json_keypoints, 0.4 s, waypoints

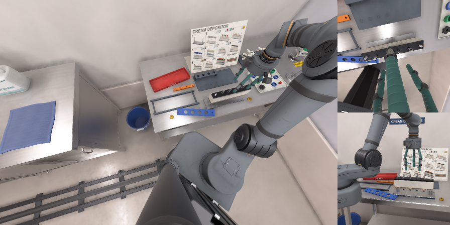R 544 91 207, 0 0 -100, 99 -14 0, 85. Base. Camera -14 201 766, 29 21 -93, 59 -81 0
{"arm": {"points": [544.9, 90.6, 326.8, 492.6, 98.4, 207.0, 596.1, 83.5, 206.5]}, "base": [0.0, 0.0, 0.000]}

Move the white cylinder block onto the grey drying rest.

{"arm": {"points": [547.6, 90.5, 220.8, 495.8, 98.1, 100.8, 599.1, 82.1, 100.7]}, "base": [-0.1, 0.0, 0.000]}
